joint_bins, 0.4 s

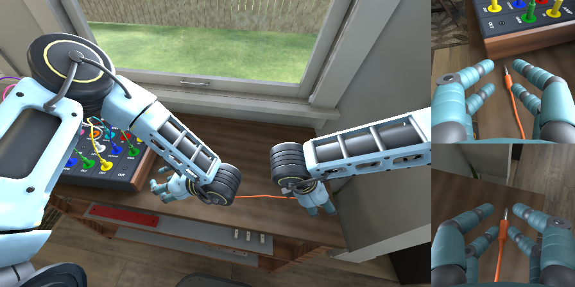R joints 121 24 -133 126 -90 88 77, 377 -220 86, 15 -59 -79, -97 -25 0, 23, tips 19 -19 131, 19 20 131, -19 13 133, -19 -12 133. L joints 110 10 -130 120 -90 106 88, 359 210 86, 21 81 -54, 97 -25 0, 22, tips 19 19 131, 19 -19 131, -19 -19 131, -19 19 131. Torso joints 600. Base. Camera 131 13 538, 66 12 -75, 18 -98 0

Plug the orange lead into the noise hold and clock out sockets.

128 128 128 128 128 128 128 53 128 128 128 128 128 128 128 128 128 128 128 128 113 109 108 111 115 134 131 50 128 128 128 128 128 128 128 128 128 128 128 128 128 128 128 128
